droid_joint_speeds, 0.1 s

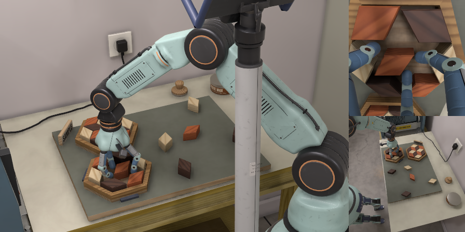R joints -47 40 87 -6 49 -16, 371 416 59, -1 -1 -100, 38 92 -1, 49, tips 0 -52 147, 19 11 146, -20 11 146. Torso joints 289. Base. Camera -928 630 1111, 80 -24 -55, -30 -96 -1

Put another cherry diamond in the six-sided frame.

[0.02, 0.01, -0.03, -0.01, 0.03, -0.06, 0.65, 0.000, 0.000, 0.000, 0.000, 0.000, 0.000, 0.000, 0.000, 0.000, 0.000, 0.000, 0.000, 0.00]
